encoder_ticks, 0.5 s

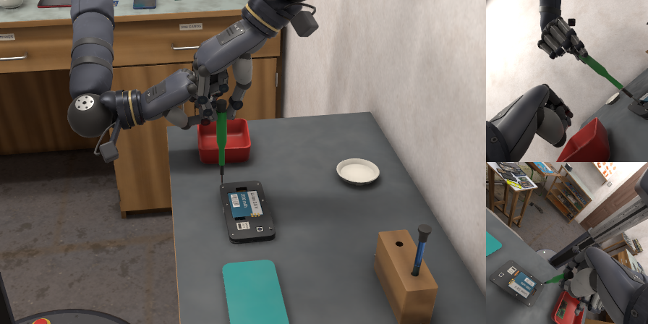R joints 75 11 -104 73 108 -96 -136, 420 -48 1028, -3 4 -100, -95 -31 2, 2, tips 16 36 124, 16 61 125, 7 45 63, -10 43 56, -22 42 51. L joints 12 17 -85 83 -82 -94 104, 409 64 961, 83 26 -49, -51 2 -86, 0, tips 21 -44 81, 17 -48 124, 6 -44 74, -10 -40 66, -23 -38 60. Torso joints 921. Base. Camera 509 -868 1489, -6 83 -56, 100 7 -1
2897,2168,870,2882,3282,961,496,2,16,36,124,16,61,125,7,45,63,-10,43,56,-22,42,51,2179,2245,1080,2994,1113,983,3229,0,21,-44,81,17,-48,124,6,-44,74,-10,-40,66,-23,-38,60,921,0,0,2048

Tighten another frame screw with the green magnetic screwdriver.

2896,2176,870,2898,3270,977,500,0,17,55,117,19,44,119,7,45,63,-10,42,56,-21,41,51,2179,2246,1080,2994,1113,983,3229,0,21,-44,81,17,-48,125,6,-44,75,-10,-40,66,-23,-38,60,921,0,0,2048
